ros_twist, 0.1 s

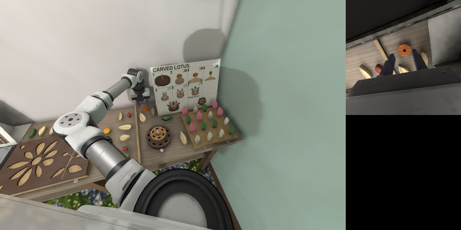R 766 296 844, 6 1 -100, 31 -95 0, 46. Base. Camera 247 12 1387, 64 10 -76, 16 -99 0

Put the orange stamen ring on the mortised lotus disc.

twist: {linear: {x: -0.005, y: -0.006, z: -0.002}, angular: {x: 0.00, y: 0.00, z: 0.00}}
gripper: {position: 0.046}
cmd_vel: {linear: {x: 0.000, y: 0.000}, angular: {z: 0.00}}
